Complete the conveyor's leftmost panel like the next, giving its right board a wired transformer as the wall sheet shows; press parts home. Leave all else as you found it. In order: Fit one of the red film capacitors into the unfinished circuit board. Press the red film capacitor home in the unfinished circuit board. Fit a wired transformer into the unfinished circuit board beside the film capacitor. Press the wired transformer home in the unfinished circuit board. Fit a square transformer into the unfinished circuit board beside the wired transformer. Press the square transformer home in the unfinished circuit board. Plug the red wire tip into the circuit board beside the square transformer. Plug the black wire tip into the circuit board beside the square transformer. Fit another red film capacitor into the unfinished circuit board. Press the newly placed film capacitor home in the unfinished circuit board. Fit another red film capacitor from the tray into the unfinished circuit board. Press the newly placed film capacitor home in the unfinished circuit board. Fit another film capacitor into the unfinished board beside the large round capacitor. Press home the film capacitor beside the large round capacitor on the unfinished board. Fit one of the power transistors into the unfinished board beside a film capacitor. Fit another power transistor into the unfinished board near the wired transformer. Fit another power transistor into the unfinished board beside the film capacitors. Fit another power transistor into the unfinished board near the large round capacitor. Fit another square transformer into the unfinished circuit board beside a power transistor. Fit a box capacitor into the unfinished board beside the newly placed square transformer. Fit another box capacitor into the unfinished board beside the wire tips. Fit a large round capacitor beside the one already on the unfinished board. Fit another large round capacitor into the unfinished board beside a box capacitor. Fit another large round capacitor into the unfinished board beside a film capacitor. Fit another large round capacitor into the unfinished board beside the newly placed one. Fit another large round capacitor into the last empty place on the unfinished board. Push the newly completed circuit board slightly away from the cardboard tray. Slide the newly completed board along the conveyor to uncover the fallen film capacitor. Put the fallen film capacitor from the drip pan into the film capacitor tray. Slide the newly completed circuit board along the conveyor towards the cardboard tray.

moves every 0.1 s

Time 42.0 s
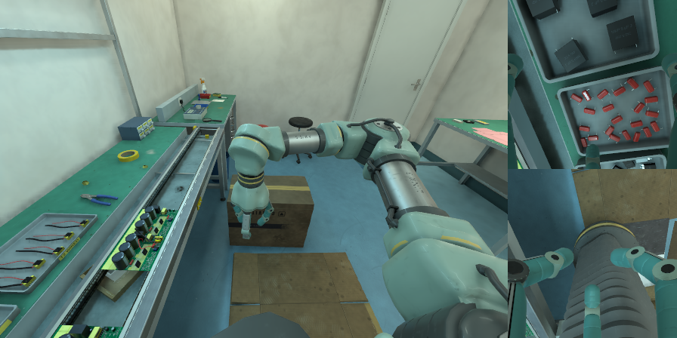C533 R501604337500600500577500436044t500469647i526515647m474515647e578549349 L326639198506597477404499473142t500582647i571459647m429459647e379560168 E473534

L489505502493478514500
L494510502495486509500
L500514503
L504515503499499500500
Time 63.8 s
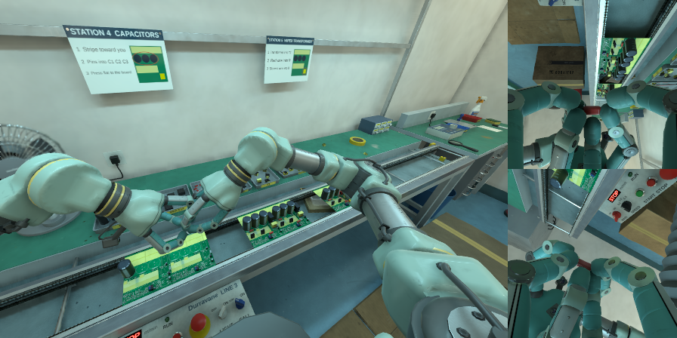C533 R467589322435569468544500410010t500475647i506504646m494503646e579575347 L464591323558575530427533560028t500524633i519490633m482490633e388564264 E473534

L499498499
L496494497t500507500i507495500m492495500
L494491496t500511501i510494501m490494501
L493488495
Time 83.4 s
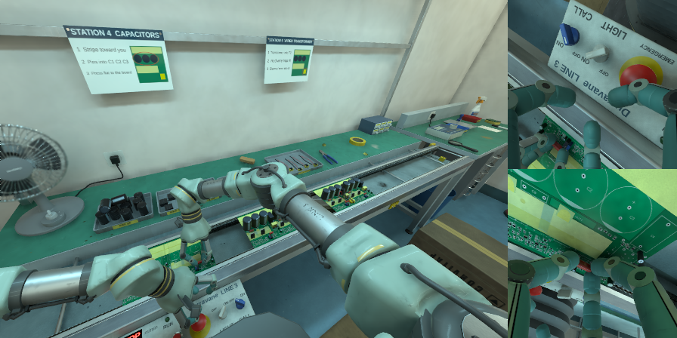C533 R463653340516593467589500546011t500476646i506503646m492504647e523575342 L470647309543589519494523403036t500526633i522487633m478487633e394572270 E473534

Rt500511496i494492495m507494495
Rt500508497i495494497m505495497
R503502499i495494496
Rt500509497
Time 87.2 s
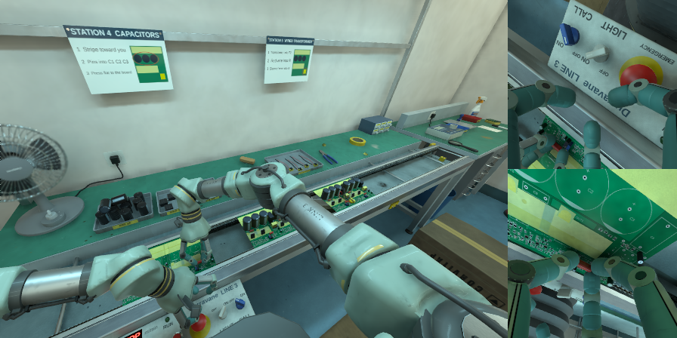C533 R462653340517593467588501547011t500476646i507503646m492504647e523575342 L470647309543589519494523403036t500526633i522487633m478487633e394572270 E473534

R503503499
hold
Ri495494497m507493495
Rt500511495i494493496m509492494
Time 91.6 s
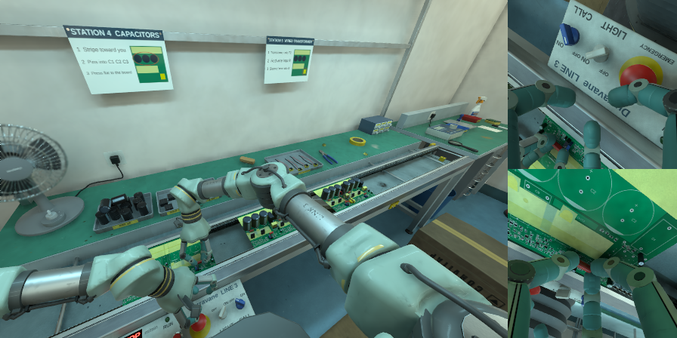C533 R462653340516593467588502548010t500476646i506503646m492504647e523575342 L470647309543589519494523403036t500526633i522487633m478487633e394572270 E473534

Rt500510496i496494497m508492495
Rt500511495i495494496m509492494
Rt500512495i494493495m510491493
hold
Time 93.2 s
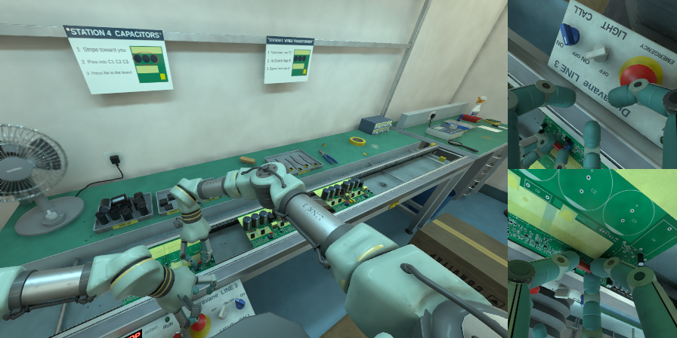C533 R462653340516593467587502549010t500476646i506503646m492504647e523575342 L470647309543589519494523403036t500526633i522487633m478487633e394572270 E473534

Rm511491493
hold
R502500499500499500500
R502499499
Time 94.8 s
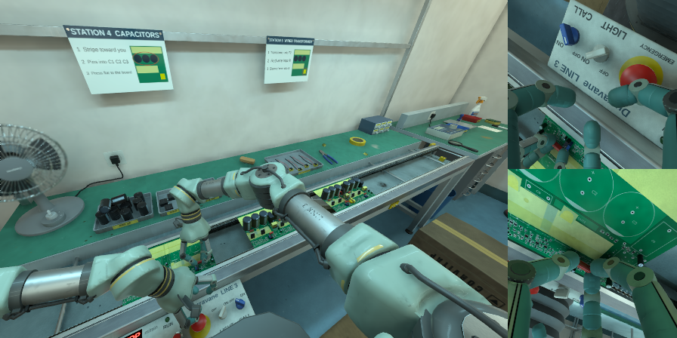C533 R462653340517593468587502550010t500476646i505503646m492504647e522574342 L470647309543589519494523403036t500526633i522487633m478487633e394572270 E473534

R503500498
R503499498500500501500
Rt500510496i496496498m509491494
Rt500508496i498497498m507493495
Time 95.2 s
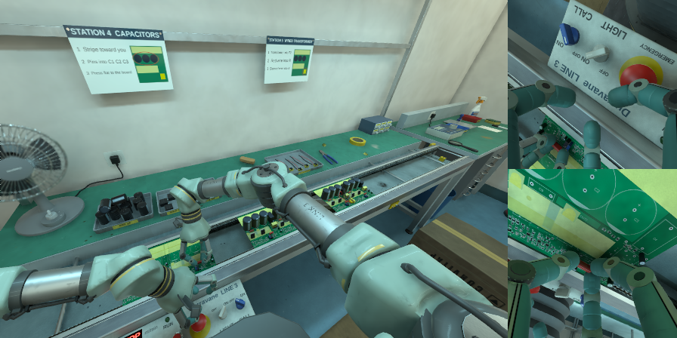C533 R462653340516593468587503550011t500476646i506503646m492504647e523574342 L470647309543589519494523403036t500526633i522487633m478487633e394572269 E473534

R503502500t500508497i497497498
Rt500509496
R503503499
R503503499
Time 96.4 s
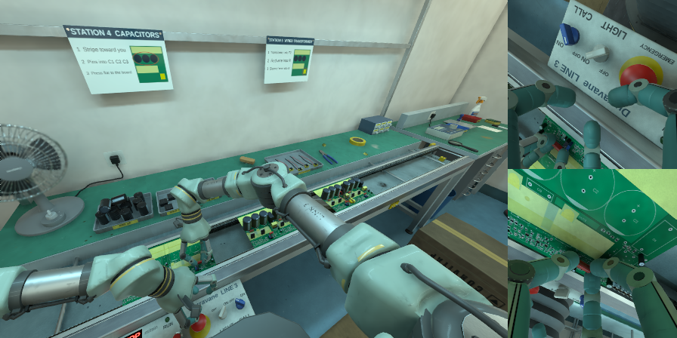C533 R462653340516593468587503550010t500476646i505503646m492504647e523574342 L470647309543589519494523403036t500526633i522487633m478487633e394572269 E473534

R503495499t500510496i496496497m508491494
Rt500508497i498497498m506492495
hold
Rt500510496
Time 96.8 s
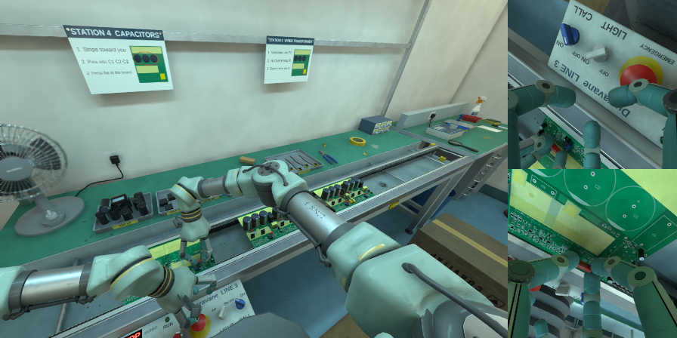C533 R463652340516593468587503550011t500476646i507503646m492504647e524573343 L470647309543589519494523403036t500526633i522487633m478487633e394572270 E473534

Ri496497498
hold
hold
R502501499
hold
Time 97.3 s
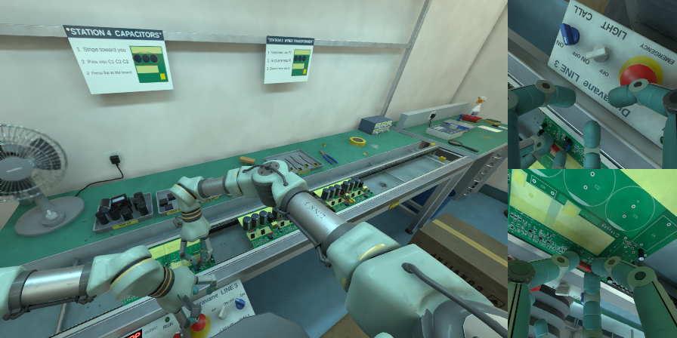C533 R462652340516593468587503550011t500476646i507504646m492504647e524573343 L470647309543589519494523403036t500526633i522487633m478487633e394572270 E473534

R502501498
hold
hold
hold
R503501500506501502500
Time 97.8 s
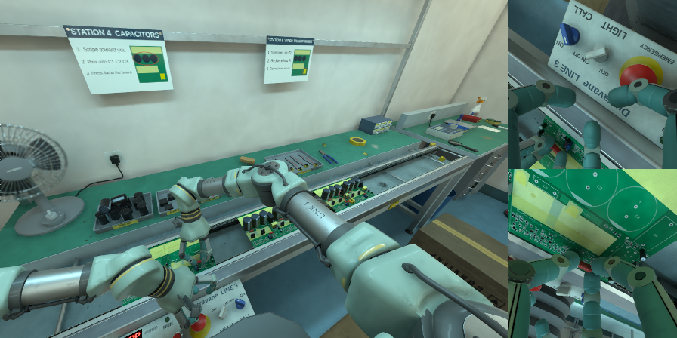C533 R462652340516593468587503550011t500476646i507504646m492504647e524573343 L470647309543589519494523403036t500526633i522487633m478487633e394572270 E473534

R503502500513501505500
R503502500518501508500
R503502499517501508500
R502502499511501505500
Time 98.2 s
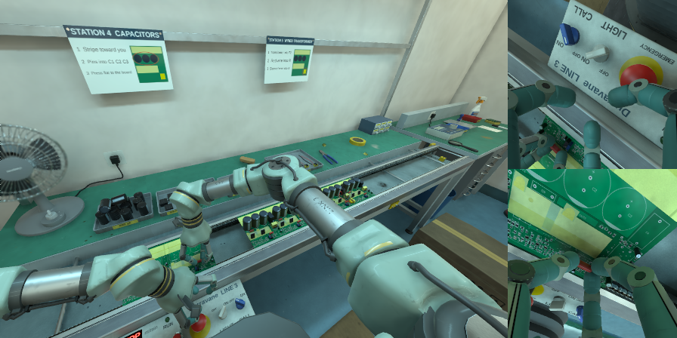C533 R462652340508599485587500549011t500476646i507504646m492504647e531571346 L470647309543589519494523403036t500526633i522487633m478487633e394572270 E473534

R502503500
R502504500501500501500
R502504500
hold
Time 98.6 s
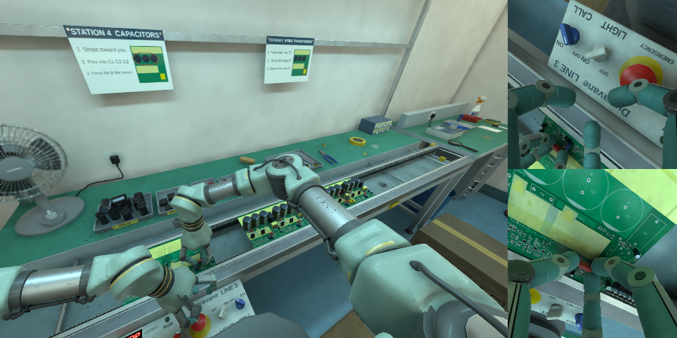C533 R462653340506599490587500548011t500476646i507504646m492504647e532571346 L470647309543588519494523403036t500526633i522487633m478487633e395572269 E473534

Rt500509497i495496497m507493495
hold
R502501500
hold
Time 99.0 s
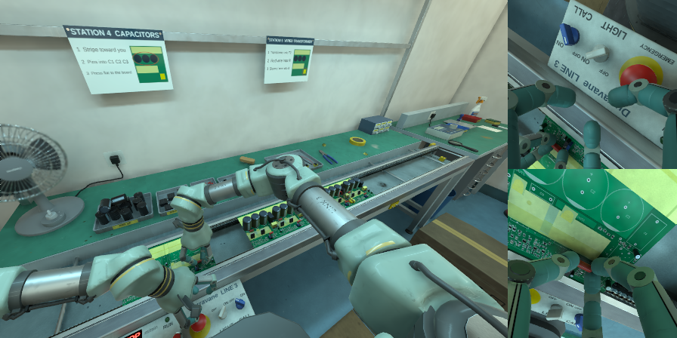C533 R462653340506599490587500549011t500476646i507504646m492504647e532571346 L470647309543589519494523403036t500526633i522487633m478487633e394572270 E473534

hold
R502502500
hold
hold
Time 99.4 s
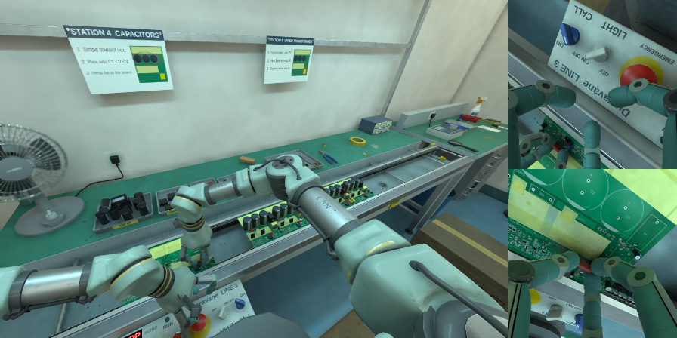C533 R462653340506599490587500549011t500476646i507504646m492504647e532571346 L470647309543589519494523403036t500526633i522487633m478487633e394572270 E473534

hold
hold
R502503500
hold
hold
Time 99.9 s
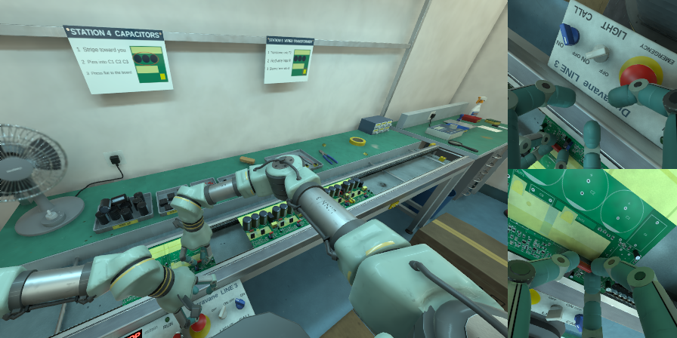C533 R462653340506599490587500549011t500476646i506503646m492504647e532571346 L470647309543589519494523403036t500526633i522487633m478487633e394572270 E473534

R503502500i494496496m508492495
Rt500510496i492495496m509491494
Rt500511495i491494495m510491493
Ri492495495
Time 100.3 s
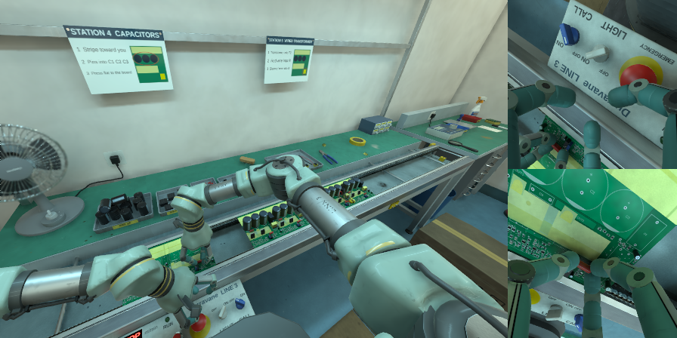C533 R462653340506599490587500549010t500476646i505503646m492504647e532571346 L470647309543589519494523403036t500526633i522487633m478487633e394572270 E473534

R503500499m510490493
R503499498499499499500t500510496i496496497m508491494
Rt500508497i498497498m507492495
R502500499499499500500
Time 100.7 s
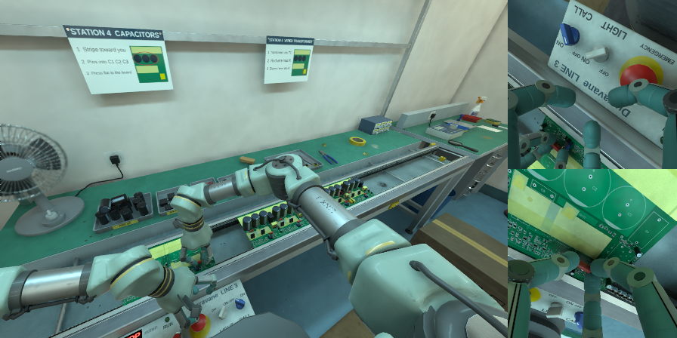C533 R463653340507599489587500549010t500476646i506504646m492504647e532571346 L470647309543589519494523403036t500526633i522487633m478487633e394572269 E473534

R502501500
R502502500t500509497i496497498
R502503500
R502504500
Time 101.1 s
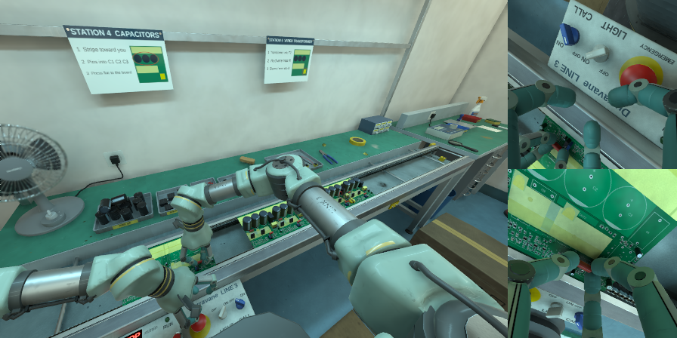C533 R462653340506599488587500549011t500476646i506504646m492504647e532571346 L470647309543589519494523403036t500526633i522487633m478487633e394572270 E473534

hold
hold
Rt500510496i494496496m508491494
Rt500511496i493495496m509491494
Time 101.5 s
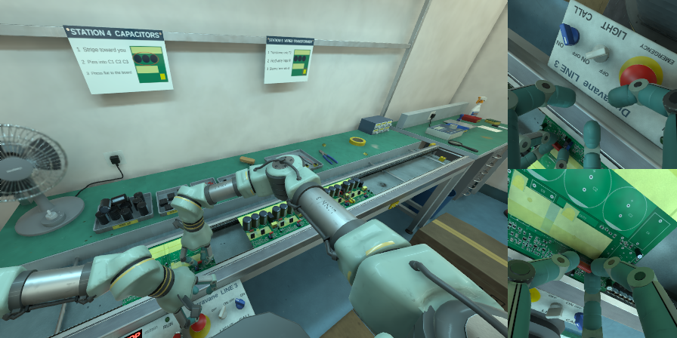C533 R462653340506599488587500549010t500476646i506504646m492504647e532571346 L470647309543589519494523403036t500526633i522487633m478487633e394572270 E473534

Rt500512495i492495495m510490493
hold
R502500500499499500500t500511496i493495496
R502498500
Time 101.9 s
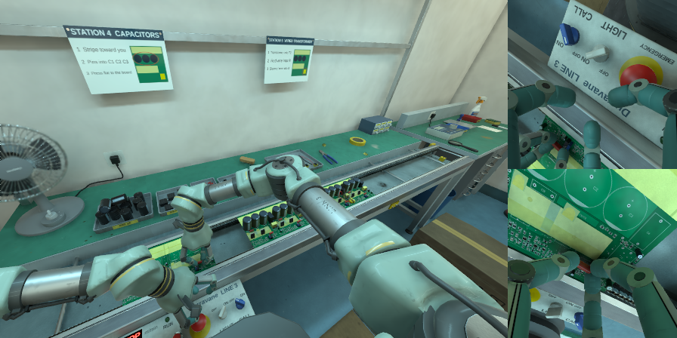C533 R462653340506599488587501550010t500476646i505503646m492505647e532571346 L470647309543589519494523403036t500526633i522487633m478487633e394572270 E473534

R502498500499499499500t500509497i496496498m508490494
R502500500t500508497i498498499m506492495
R502502500
R502503500t500509496
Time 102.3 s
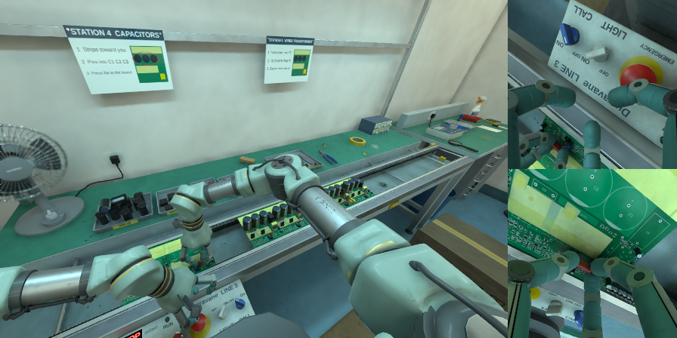C533 R463653340507599487586500550011t500476646i506504646m492504647e532571346 L470647309543589519494523403036t500526633i522487633m478487633e394572270 E473534

R502503500i497497498m507492495
R502503500
hold
hold
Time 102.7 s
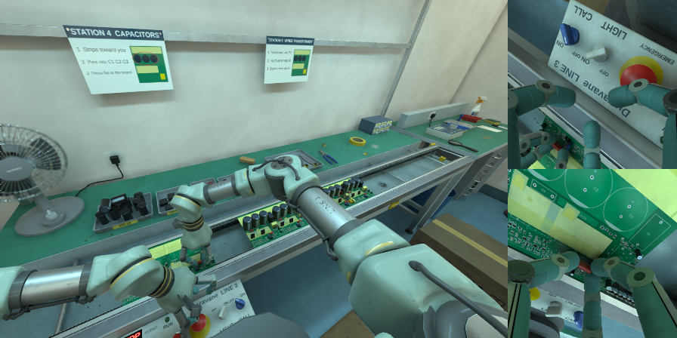C533 R462653340507599487586500550011t500476646i506504646m492505647e531571346 L470647309543589519494523403036t500526633i522487633m478487633e394572270 E473534

R502500500
R502499500
hold
R502501500
hold
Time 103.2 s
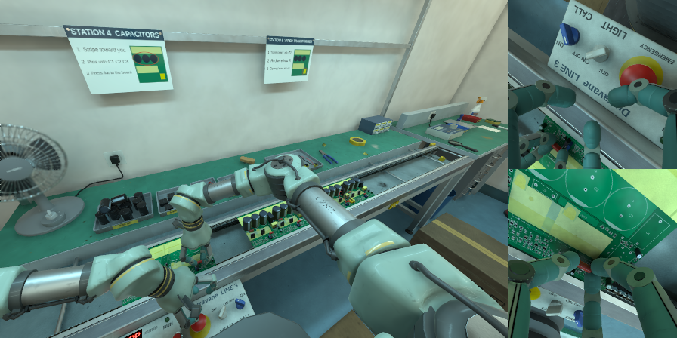C533 R462653340507599487586500550011t500476646i506504646m492505647e531571346 L470647309543589519494523403036t500526633i522487633m478487633e394572269 E473534

R502503500
R502503500
R502504499
hold
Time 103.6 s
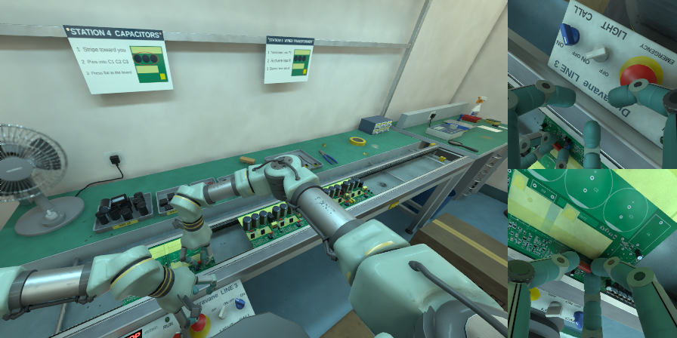C533 R462653340507599487586500550011t500476646i506504646m492505647e531571346 L470647309543589519494523403036t500526633i522487633m478487633e394572270 E473534

hold
R502503500500497501500t500510496i494496496m509490493
R502503500500496500500t500511496i493495495m510489492
R502503500500495500500i492495495m511489492
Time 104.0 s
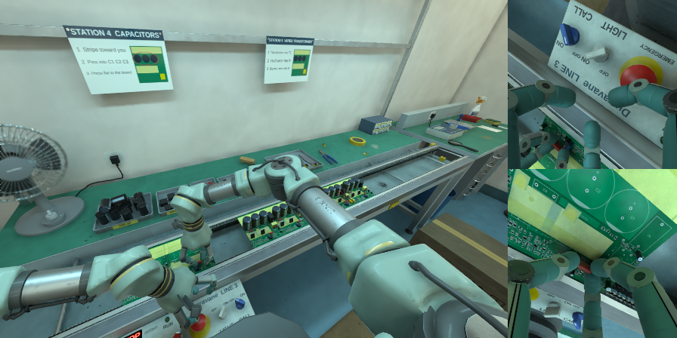C533 R462653340507599488585501553010t500476646i505503646m492505647e531571346 L470647309543589519494523403036t500526633i522487633m478487633e394572270 E473534

R502502500500495500500i493495496m510489493
R502502500500499500500e473503490
R502502500500504500500
R503503499500507500500
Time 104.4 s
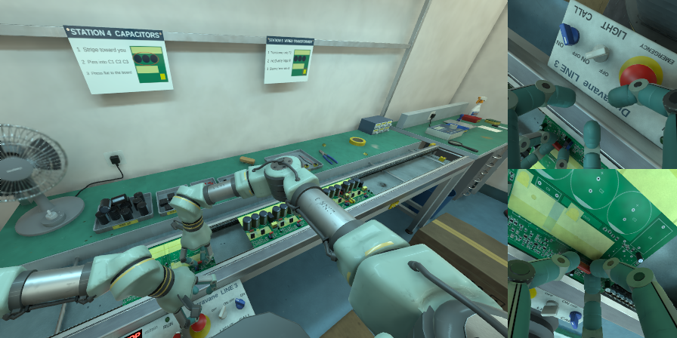C533 R462653340507599488584501554010t500477646i505503646m492505647e531572346 L470647309543589519494523403036t500526633i522487633m478487633e394572270 E473534

R503503499500507500500
R503502500500502500500
R502502500500497500500
hold
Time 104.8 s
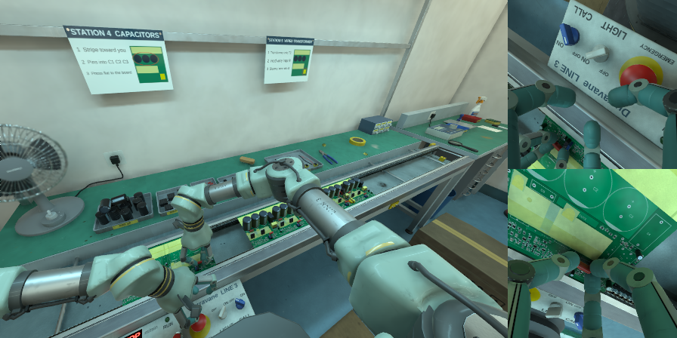C533 R462653340507599487586501551010t500476646i505503646m492505647e532573346 L470647309543589519494523403036t500526633i522487633m478487633e394572270 E473534

hold
Ri495496497m510489492
hold
hold
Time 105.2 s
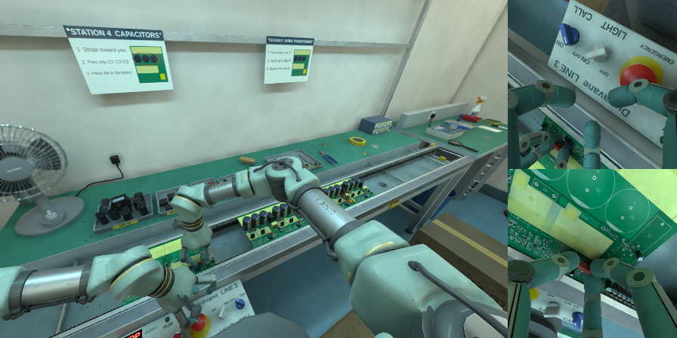C533 R462653340507599488585501552010t500476646i505503646m492505647e532573346 L470647309543589519494523403036t500526633i522487633m478487633e394572270 E473534

R502503500500499500500
R502503500500498500500
R502503500500496500500
R502503500500496500500
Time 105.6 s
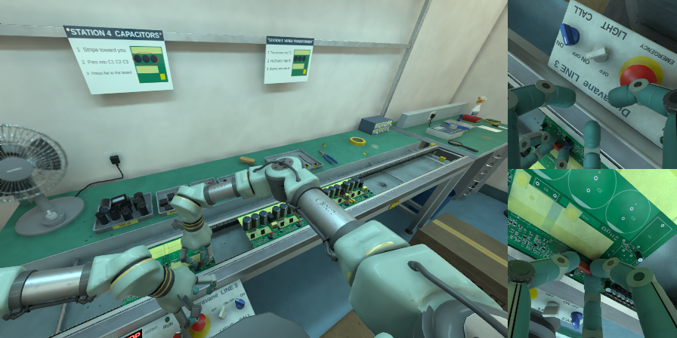C533 R462653340507599488584501554010t500476646i505503646m492505647e532572346 L470647309543589519494523403036t500526633i522487633m478487633e394572270 E473534

R502503500500499500500
R502503499500504500500
R503503499500507500500
R503503499500507500500
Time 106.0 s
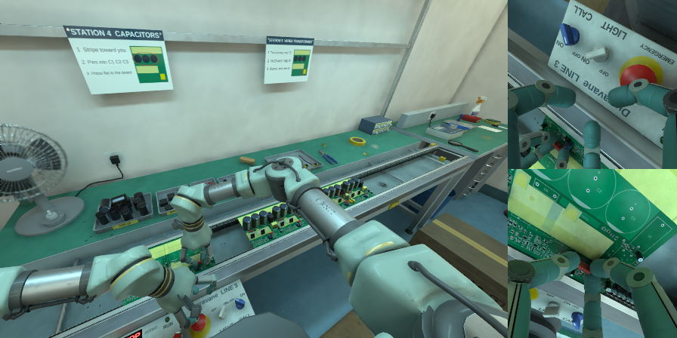C533 R462653340506599487586501552010t500477646i505503646m492505647e532573346 L470647309543589519494523403036t500526633i522487633m478487633e394572270 E473534

R502503500500502500500
R502503500500497500500
hold
hold
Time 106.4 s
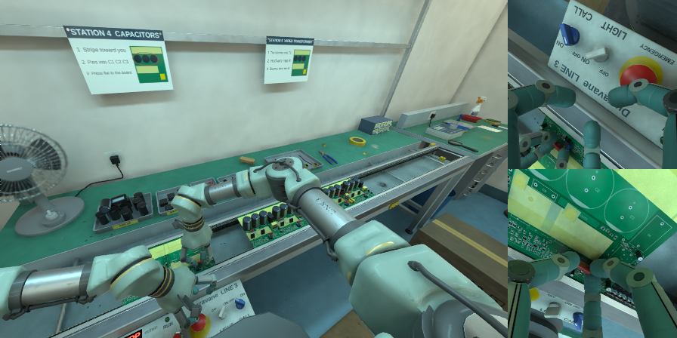C533 R462653340506599487585501552010t500477646i505503646m492505647e532573346 L470647309543589519494523403036t500526633i522487633m478487633e394572270 E473534

hold
R502500500499500499500
R502498500499500498500
Ri496497497m511488491
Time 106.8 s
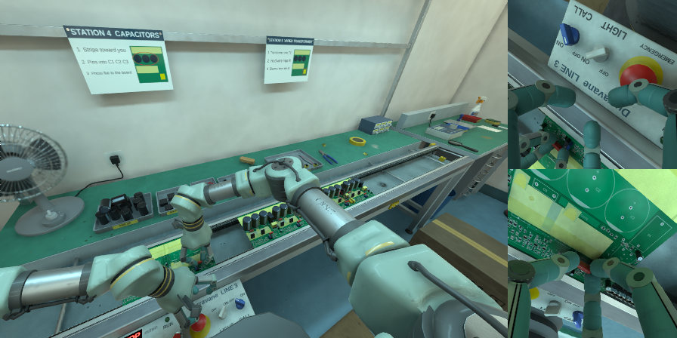C533 R462653340507599487585501552010t500476646i505503646m492505647e531572346 L470647309543589519494523403036t500526633i522487633m478487633e394572270 E473534

R502500500t500507497i499498499m508491494
R503502500
R503503500m508491494
R502504500t500509497
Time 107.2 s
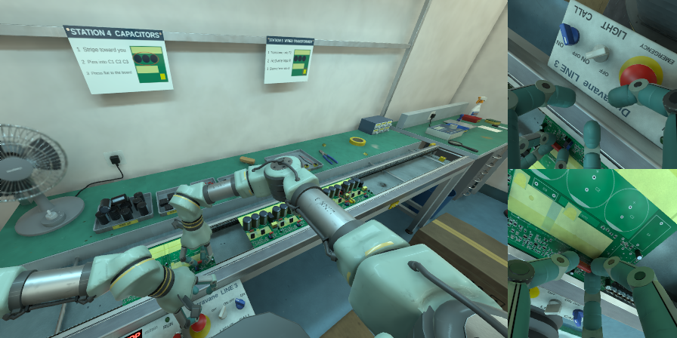C533 R462653340508599487585500552011t500476646i506503646m492504646e531572346 L470647309543589519494523403036t500526633i522487633m478487633e394572270 E473534

R502504500
hold
Rt500510497i495498498m509490494
Rt500511496i494497497m510489493
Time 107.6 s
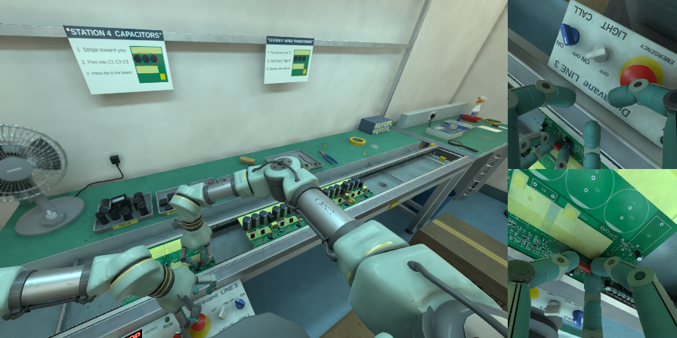C533 R462653340508599487585500552011t500476646i506503646m493504646e531572346 L470647309543589519494523403036t500526633i522487633m478487633e394572270 E473534

Rt500512495i493496496m511489492
Rt500511496
Rm510489492
R502500499499499500500
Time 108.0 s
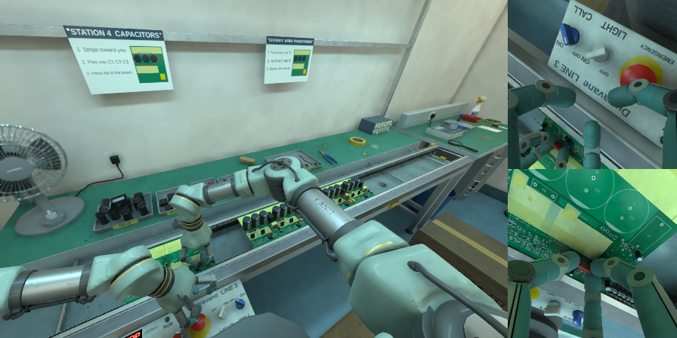C533 R462653340508599487585500552010t500476646i506503646m493505647e531572346 L470647309543589519494523403036t500526633i522487633m478487633e394572270 E473534

R503499499
hold
Rt500508497i498499499m507491495
R502502500
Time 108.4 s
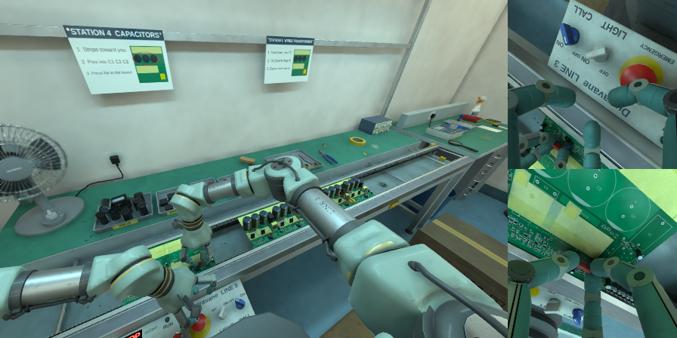C533 R463653340508599486585501553010t500476646i506503646m493505647e531572346 L470647309543589519494523403036t500526633i522487633m478487633e394572269 E473534

Rm507491494
R502503500t500509496
R502503500
R502503500
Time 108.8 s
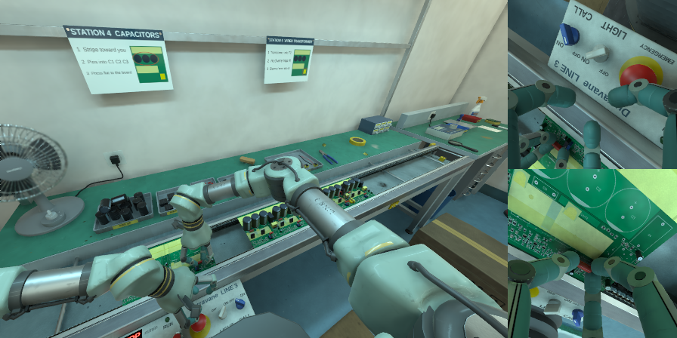C533 R463653340508599486585501553011t500476646i506504646m493505646e531572346 L470647309543589519494523403036t500526633i522487633m478487633e394572270 E473534

hold
Ri496498498m508490494
Rt500510496i495497497m509490493
Rt500511496i493496497m510489493
R502502499i493496496m510488492
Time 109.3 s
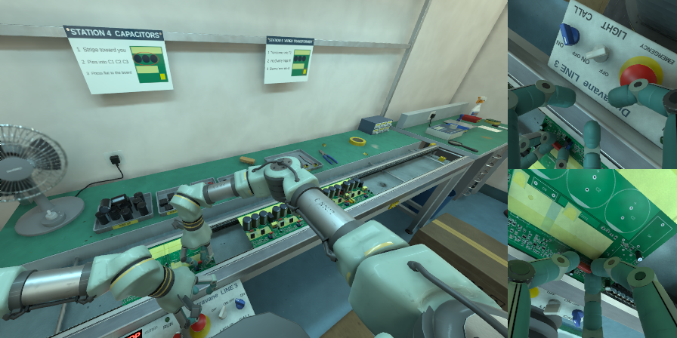C533 R462653340508599486585501553010t500476646i506503646m493505646e531572346 L470647309543589519494523403036t500526633i522487633m478487633e394572270 E473534

R502500499500499500500
R502498499
Rt500509497i496498498m508490494
R502500500t500508497i498499499m507492495
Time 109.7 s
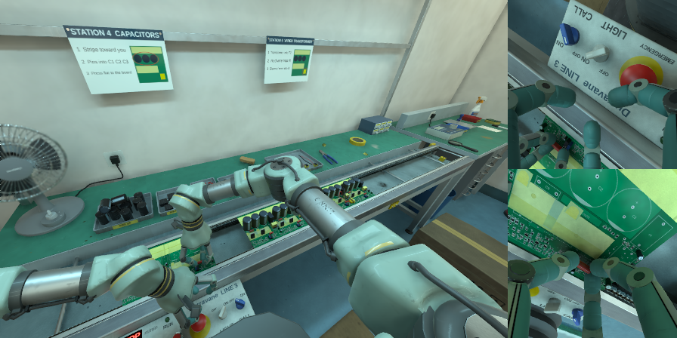C533 R462653340508599486584500553010t500476646i505503646m492504646e531572346 L470647309543589519494523403036t500526633i522487633m478487633e394572269 E473534

R503502500
R503503500t500509497m508491495
R502504500m508491494
R502504500
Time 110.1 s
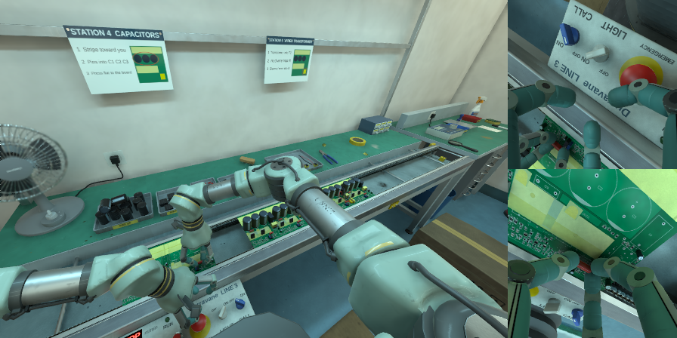C533 R463653340508599486585501553011t500476646i506504646m492505647e531572346 L470647309543589519494523403036t500526633i522487633m478487633e394572270 E473534

hold
hold
R502500500t500511496i494497497m509489493
R502499500t500512495i493496496m510488492
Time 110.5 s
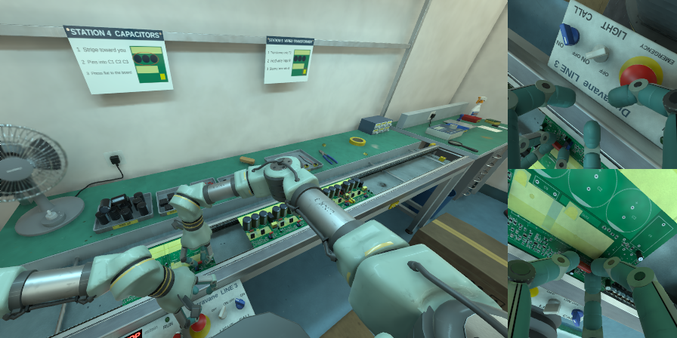C533 R462653340508599486585501553010t500476646i506504646m493505647e531572346 L470647309543589519494523403036t500526633i522487633m478487633e394572270 E473534

Rt500510496i495497497m509489493
Rt500508497i497499499m506491495
hold
R502502500m507491495
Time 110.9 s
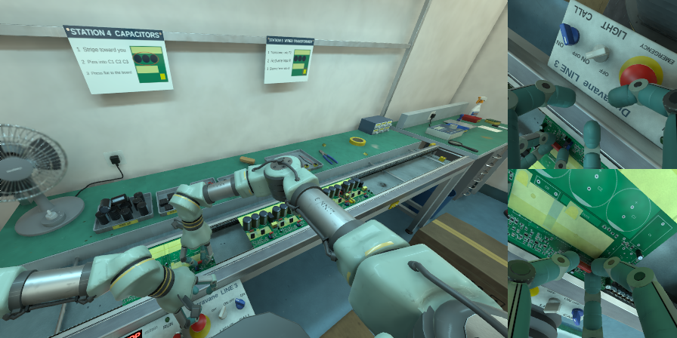C533 R463653340508599486585501553011t500476646i506504647m493505647e531572346 L470647309543589519494523403036t500526633i522487633m478487633e394572269 E473534

R502503500t500509496
R502504500
hold
hold
